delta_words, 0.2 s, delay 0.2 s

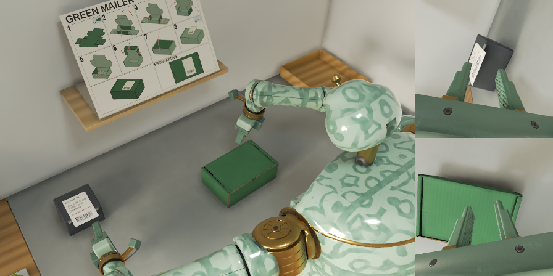R 96 1068 1090, -23 97 11, 48 1 88, 32. L -337 1137 767, -41 18 89, 24 97 -8, 38. Base. Camera 1982, -1 70 71, 100 2 0

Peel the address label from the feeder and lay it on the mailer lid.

R right 0 tipaway 0 L left 24 down 7 away 10 tipnear 2 cw 4 tipleft 10 B500500500
